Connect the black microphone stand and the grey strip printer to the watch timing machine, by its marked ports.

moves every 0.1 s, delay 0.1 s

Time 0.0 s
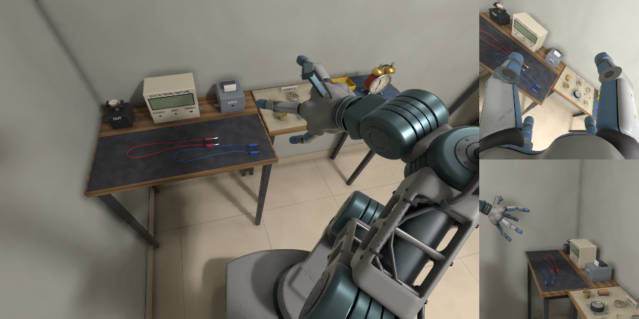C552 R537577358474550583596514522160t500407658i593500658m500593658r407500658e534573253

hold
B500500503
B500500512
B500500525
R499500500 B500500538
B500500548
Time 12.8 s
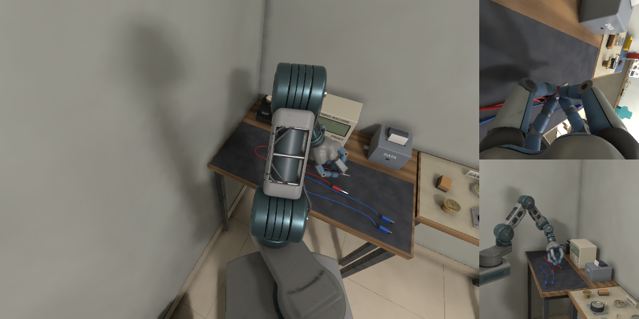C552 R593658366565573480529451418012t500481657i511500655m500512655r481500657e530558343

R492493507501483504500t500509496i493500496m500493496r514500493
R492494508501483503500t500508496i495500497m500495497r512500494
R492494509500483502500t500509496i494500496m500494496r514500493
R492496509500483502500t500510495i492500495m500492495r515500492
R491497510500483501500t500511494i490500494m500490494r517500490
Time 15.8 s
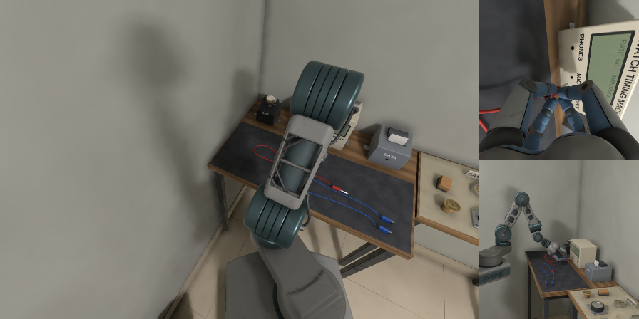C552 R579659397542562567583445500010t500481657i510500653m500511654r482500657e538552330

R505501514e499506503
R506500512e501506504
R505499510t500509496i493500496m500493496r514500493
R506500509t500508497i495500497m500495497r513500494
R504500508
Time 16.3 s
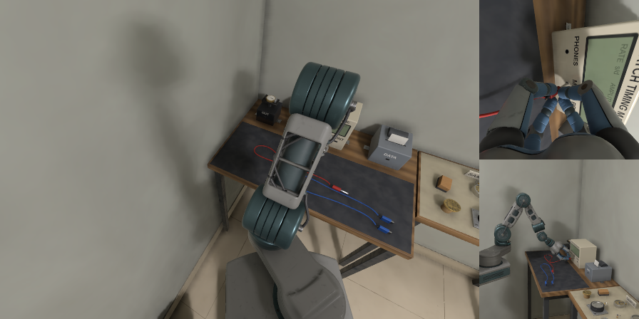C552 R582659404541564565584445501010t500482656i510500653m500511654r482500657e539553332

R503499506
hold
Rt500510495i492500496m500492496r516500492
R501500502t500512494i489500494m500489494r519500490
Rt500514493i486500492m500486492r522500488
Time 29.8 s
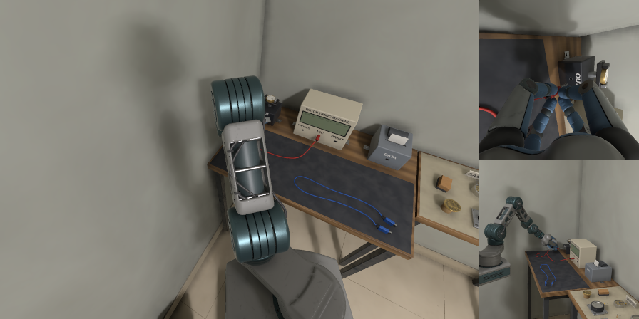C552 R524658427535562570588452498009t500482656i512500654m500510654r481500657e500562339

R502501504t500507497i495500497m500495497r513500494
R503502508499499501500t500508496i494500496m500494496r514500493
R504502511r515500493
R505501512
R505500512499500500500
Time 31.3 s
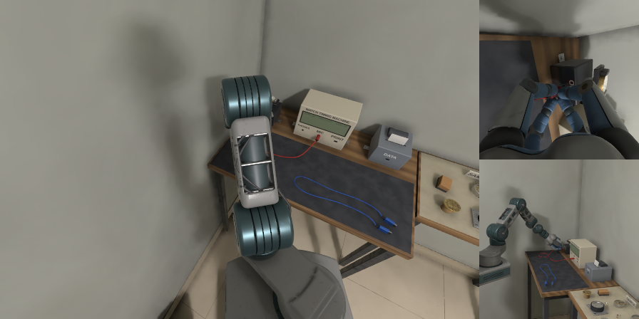C552 R527659436534564569588453499006t500484656i510500653m500508653r482500657e505565344

R504500506t500532476
R505499507
R505499508
R507499509
R507499511
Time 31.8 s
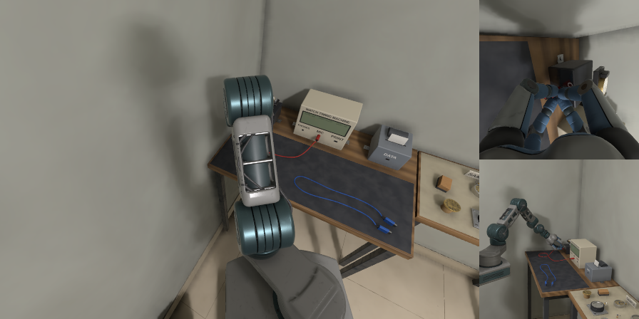C551 R528659438534564569588453500003t500485655i509500652m500507652r484500656e506566346

R508499512
R507498510
R507499511
hold
hold
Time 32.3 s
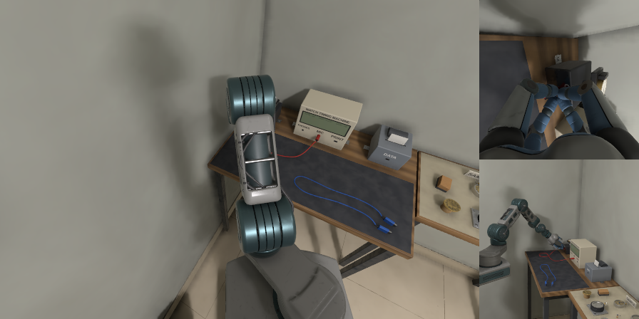C551 R530659441533565568589454501003t500485655i509500652m500507652r485500655e507566347

R503499504
R501499500
R500499499
R500499498t500531477i463500464m500464465r544500459
Rt500522485i472500477m500474477r535500472
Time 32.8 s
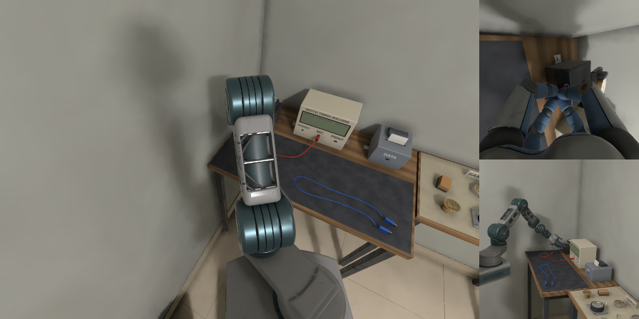C552 R529659439534564569588453500003t500485655i509500652m500507652r485500655e507566346

R500500498t500505497i495500496m500497497r511500493
Rt500492502i514500504m500516505r492500502
R499500499t500489503i516500505m500517505r488500503
Rt500489503m500515505r487500503
Rt500491503r488500503
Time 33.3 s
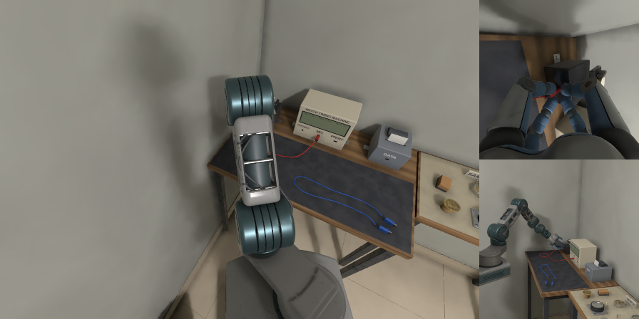C552 R529659439534563569588453499024t500477657i520500656m500520656r479500656e506566346

Rt500498500i505500502r495500501
Rt500501500i505500502m500503501r501500500
R501499500t500503499i505500502
R501498499i506500502m500503501
R501497498i506500502
R499495497m500501500
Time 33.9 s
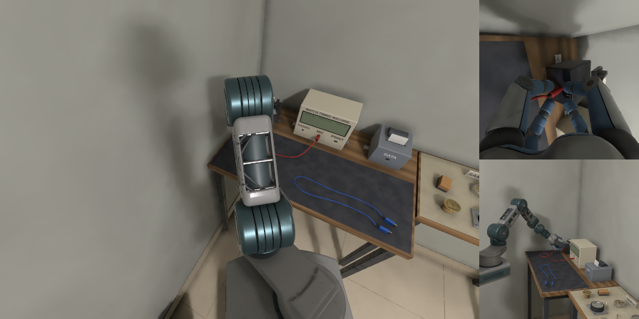C552 R529659439534564569588453499032t500474658i524500657m500525658r474500658e506566345

R496491492i505500502
R494486487500501500500i502500501m500499500
R497482481498504501500i498500499e493488479
R502483477496507502500
R509486474495511503500i497500499
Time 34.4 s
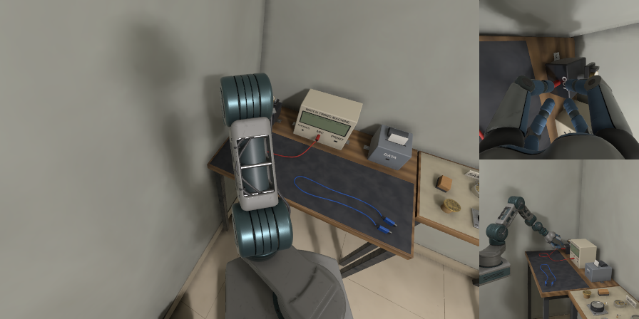C552 R527653433535564568589454498032t500474658i528500659m500526658r474500658e504561339

R517490473494514503500
R522492470494516504500
R525493468494517504500
R528495466494518504500
R529496465495518504500
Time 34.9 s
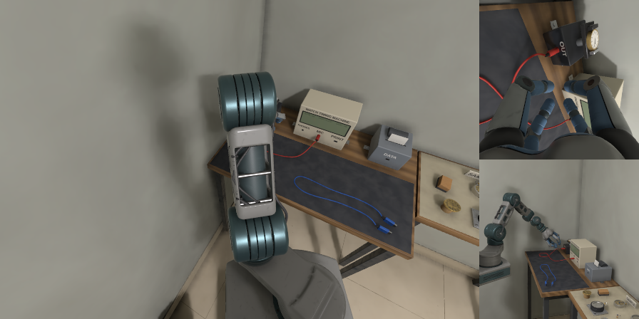C552 R537647417546573551589459479032t500474658i526500658m500525658r474500658e505555330

R531496464496518504500
R532496463496518503500
R534498462496518503500
R534499462497517503500
R535499462498517502500
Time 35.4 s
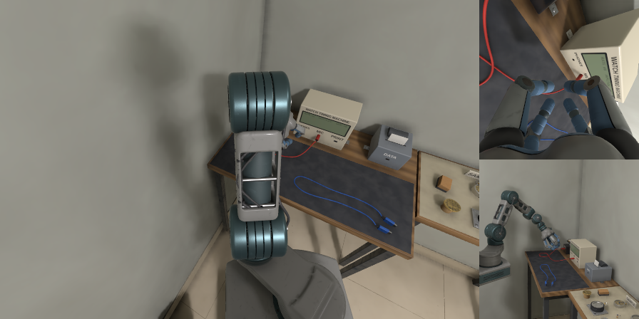C552 R553645397554579529580462454032t500474658i526500658m500525658r474500658e510551324

R535499462498517501500
R534500462498517501500
R534501462498517501500
R535501462499517500500
R536502461499517499500
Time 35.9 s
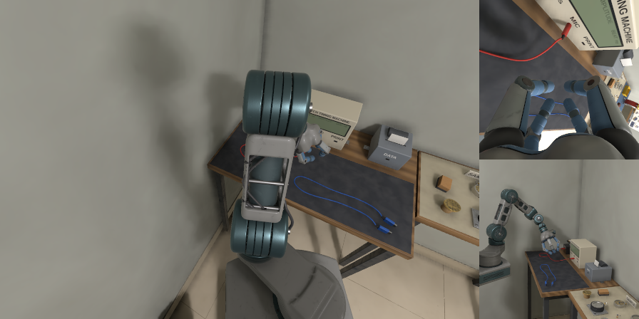C552 R572645375557582509564463432032t500474658i526500658m500525658r474500658e516548320

R536502462499517499500
R536503462498517499500
R535504463498517498500
R534504463498517497500
R533504464498518497500
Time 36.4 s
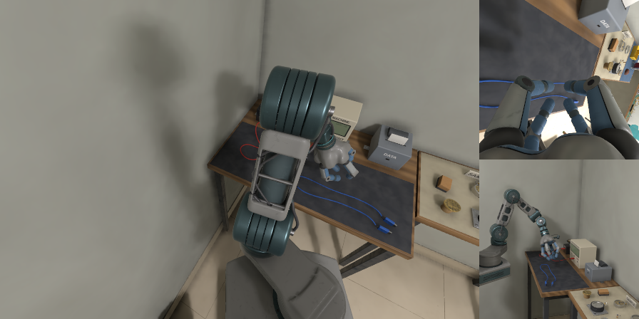C552 R591647354558580489539460417032t500474658i526500658m500525658r474500658e524548320

R532505466497517497500
R531506468497517496500
R529505470497516495500
R526505473497515496500
R524506475496514496500
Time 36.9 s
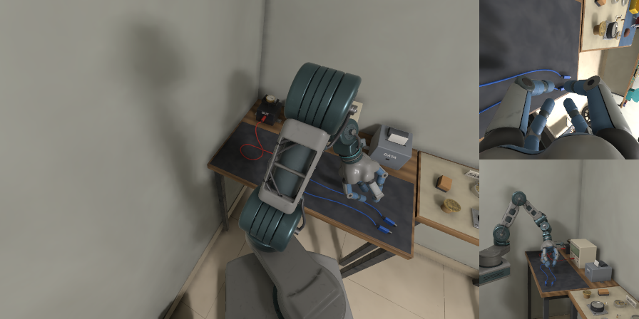C552 R608650335556576466508455411032t500474658i526500658m500525658r474500658e536551326

R522506477496512496500
R518505480497510497500
R513504485498506498500
R508502491499504498500
R504501496
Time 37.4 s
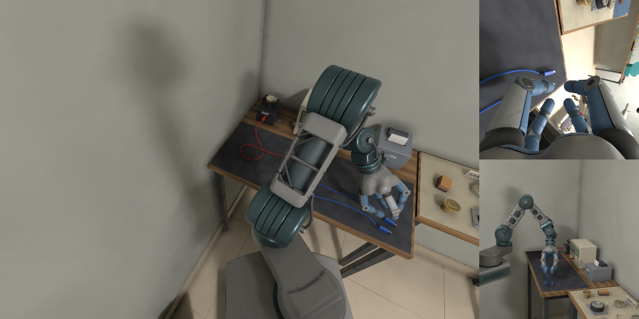C552 R619652323552570451487450414032t500474658i526500658m500525658r474500658e548555332

hold
hold
hold
hold
R504507502497500499500
R509515503494500496500
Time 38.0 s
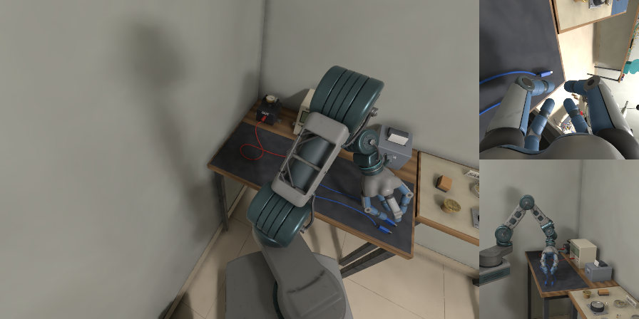C552 R620653322552569450485449415032t500474658i526500658m500525658r474500658e549556333

R514524505491500494500
R515528505490500493500
R512525502493500495500
R508518500497500497500
R504511498499500499500
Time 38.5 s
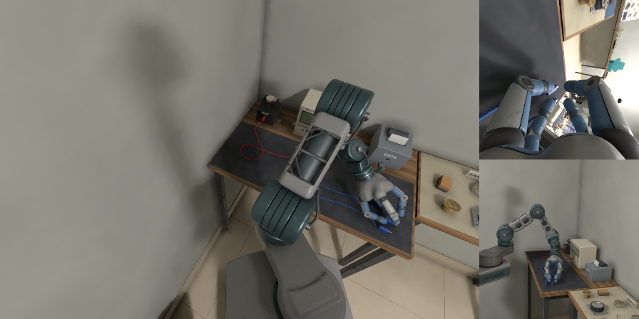C552 R627665323557557441480440423032t500474658i526500658m500525658r474500658e558571347

R502508499t500506500i494500500m500493500r506500500
R500505500t500512500i488500500m500487500r512500500
R500503499t500511501i488500500r512500500
R500502499t500513493i478500489m500478488r521500489
R500502500t500526483i463500474m500463473r539500473
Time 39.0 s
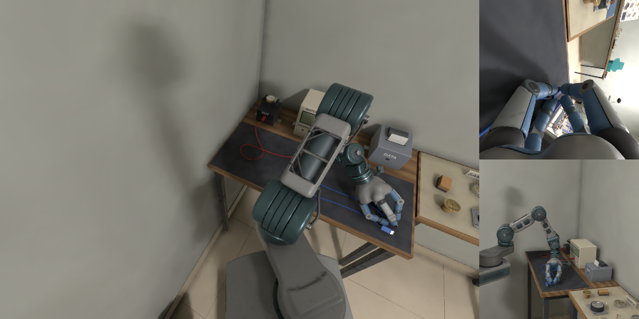C552 R627668323557556440479439423012t500483659i515500658m500514658r482500659e560575349

R500502500t500527482i466500474m500466474r540500471
R500501500t500520489i476500485m500477485r531500481
R500501500t500519490i478500486m500478486r530500482
Rt500522487i473500481m500474481r534500477
Rt500525485i469500477m500470477r538500473
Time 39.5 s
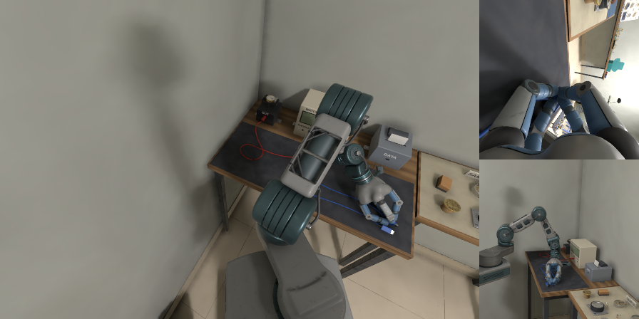C552 R627668323557556440480439423004t500485657i509500655m500508654r484500658e561575349

Rt500527483i467500474m500467474r541500470
Rt500530480i464500469m500464469r544500464
R500499500i463500469
R500496500501499500500i464500470m500465470r543500465
R500489500502497501500t500527483i467500474m500468474r541500469
R500484500504495501500t500522487i474500481m500474481r534500477
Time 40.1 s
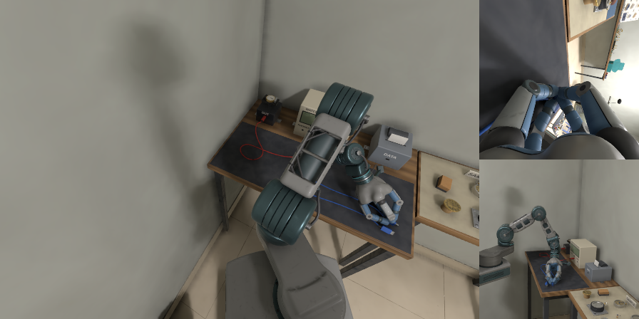C552 R627667323558557441481440423003t500486656i509500655m500507654r484500658e560574349

R501482500507491502500t500520489i476500484m500477484r532500480
R501483501510488504500
R502486503511487504500t500521488i474500482m500475482r533500478
R502490505511487504500i475500483m500476483r533500479
R503493506511487504500t500519489i478500485m500478485r530500481
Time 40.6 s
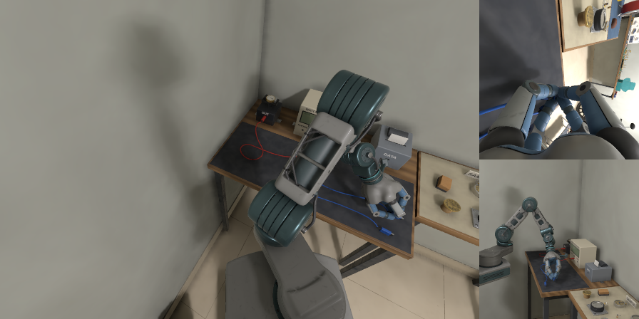C552 R628659325564567463500452412003t500485657i509500655m500508655r484500658e554559335

R504493506511487504500t500521488i475500483m500476483r533500479
R504493507512486504500t500523486i473500480m500474480r535500476
R504494508512486504500t500524485i470500478m500471478r538500473
R505495509512486504500e494489473
R506496510512486504500i471500478m500472479r537500474e495494476
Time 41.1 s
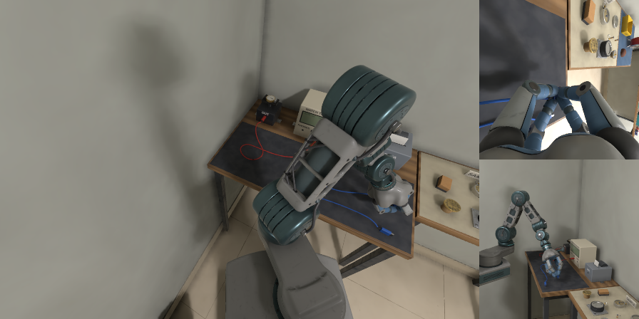C552 R630656330564577495526472407003t500485657i509500655m500508655r484500658e550549319

R505496511513486503500e502497480
R506497512513486503500e506499482
R508499512513487503500e513501485
R507499513513487503500e518505486
R507500513514487504500e525506486
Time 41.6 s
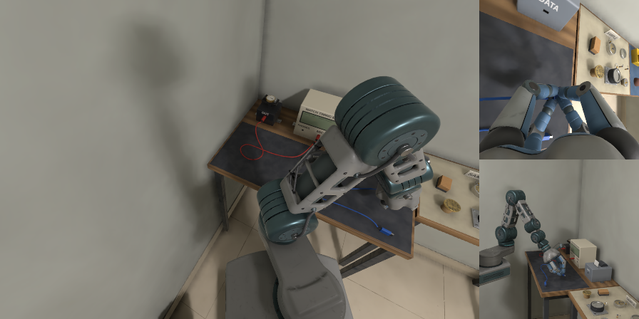C552 R633654337558577528549495413003t500486657i509500655m500508655r484500658e552547309

R507501513514487503500
R508502513514488503500
R508502513514489504500
R507503513515489504500
R507504513515488504500
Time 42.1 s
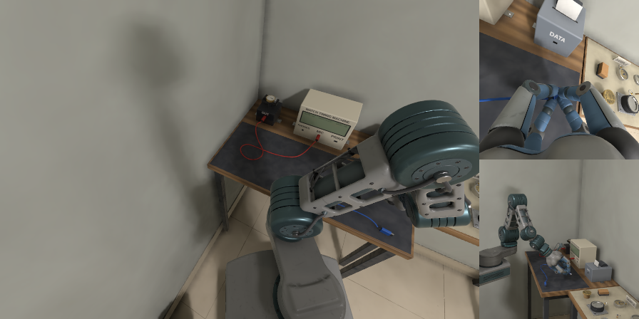C552 R637654345544569558566519427003t500486657i509500655m500508655r484500658e566552302

R507505513515488504500
R507505513516489505500
R507506512516490505500
R507506511515490505500
R506506511515489505500
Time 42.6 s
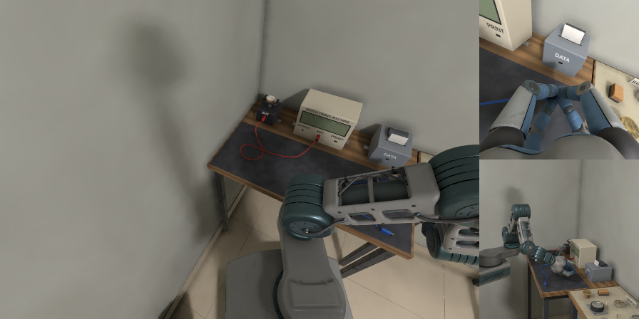C552 R640656353526552582576541450003t500486657i509500655m500508655r484500658e588565293

R506506511515489506500t500521488i474500482m500475483r533500478
R507506511515490507500t500522487i473500481m500474481r535500476
R507506511515490507500t500523486i471500479m500472480r536500475
R506506511514490507500i472500479
R506506510513491507500
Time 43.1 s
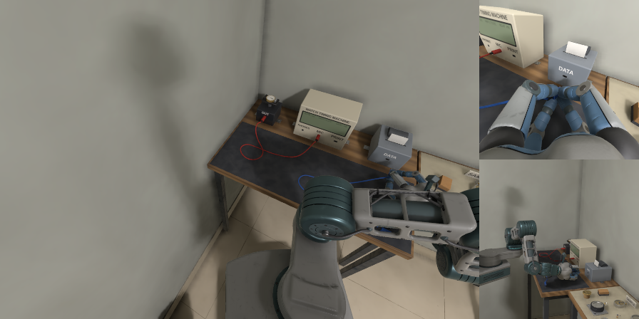C552 R643658359503529596577560479003t500485657i509500655m500508655r484500658e610585287

R505505510511493505500
R505505510508495504500t500518490i479500486m500480486r529500482
R505505509505497503500t500516491i481500488m500482488r526500484
R505505506503498502500t500518490i479500486m500480486r529500482
R502503506t500517491i481500488m500482488r527500484e532499496
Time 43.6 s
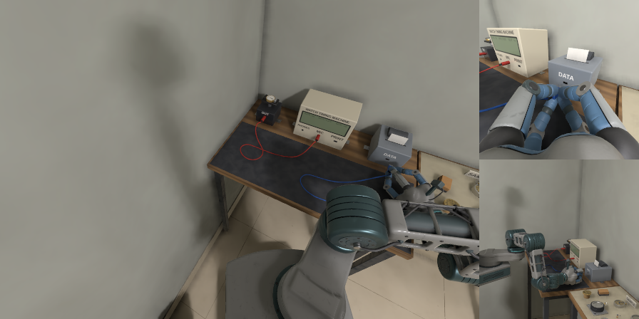C552 R645660364491514599573569497004t500485657i510500655m500508655r484500658e628599286

Re523496497
R501500500500500500500t500518490i478500486m500480486r529500482
Rt500516491i481500488m500482488r526500484
R499500501
Rr526500485
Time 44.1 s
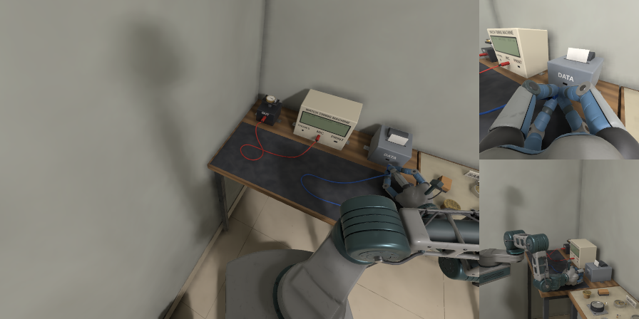C552 R646661366490513599573569499004t500485657i510500655m500508655r484500658e637599284

Rm500482489
hold
R500500502
R499502505
R499503509
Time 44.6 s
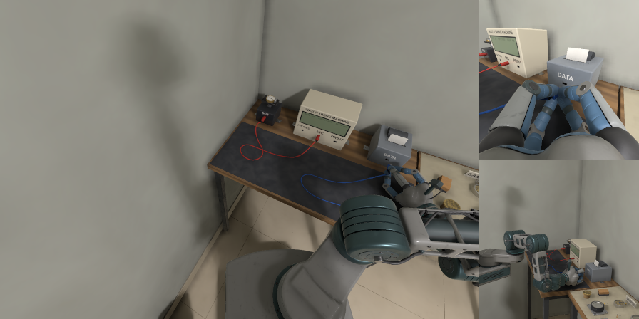C552 R646661366490513599573569499004t500485657i510500655m500508655r483500658e637599285

R500504512
R501503512
R502502510
R504500508
R504500508
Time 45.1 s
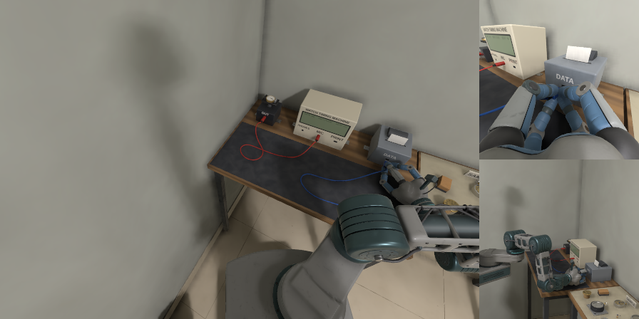C552 R647663372490513599573569499004t500485657i510500655m500508655r483500658e637601289

R506500509e510500505
R507500510501500502500e520501503
R507500509502501503500t500518490i479500486m500480486r529500482e522504501
R504501511t500520489i475500483m500476483r532500479e512504504
R501501511t500522487i472500480m500473480r536500475e502503507
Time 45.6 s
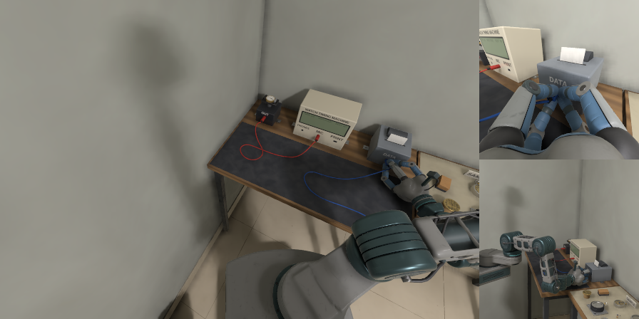C552 R649663376489511599571571500003t500486657i510500655m500508655r483500658e643602291

R501500509500500500500e500501506
Rt500521488
Rt500521487
hold
hold
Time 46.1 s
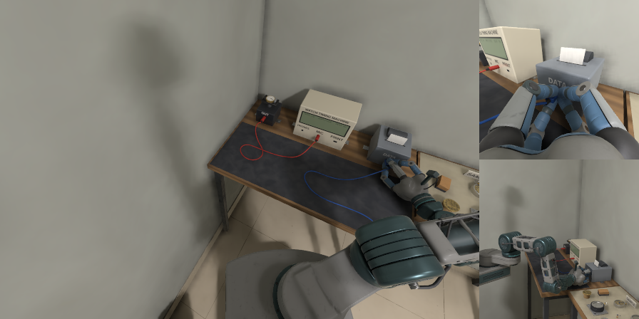C551 R650663377489511599571571500002t500487656i509500655m500508655r483500658e645602292

hold
Rt500522487i473500480m500472479r537500474
hold
hold
hold
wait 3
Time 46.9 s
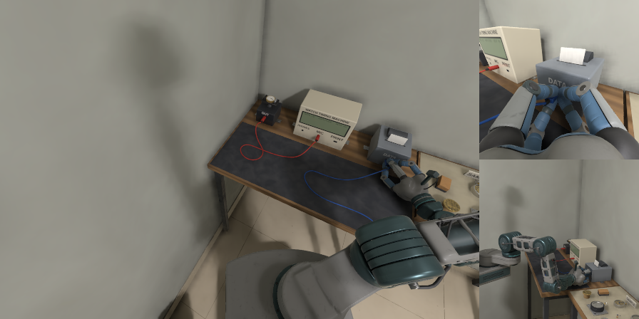C551 R650663377490511599571571500002t500487656i509500654m500508655r483500659e645602292

hold
hold
hold
hold
hold
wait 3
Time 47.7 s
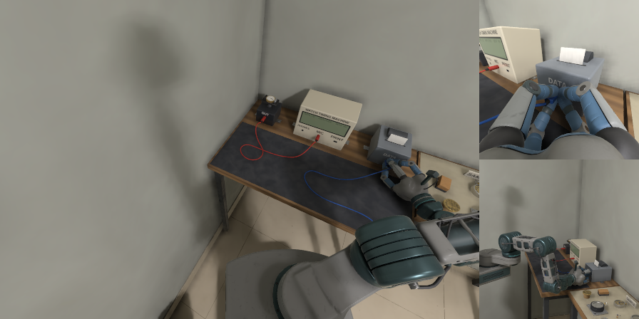C551 R650663377490511599571571500002t500487656i509500654m500508655r483500659e645602292

hold
hold
hold
hold
Ri474500481m500473480r537500475
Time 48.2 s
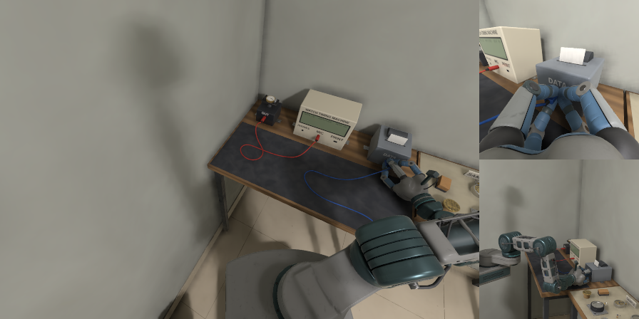C551 R650663377489511599571571500002t500487656i509500654m500508655r483500659e645602292

hold
hold
hold
Rt500520488i474500482m500474481r536500475
hold
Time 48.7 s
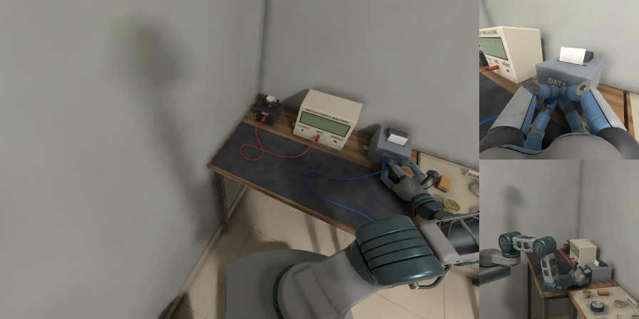C551 R650663377489511599571571500001t500488656i509500654m500508655r482500659e645602292

hold
hold
Rt500519489i475500483m500475482r536500476
hold
hold
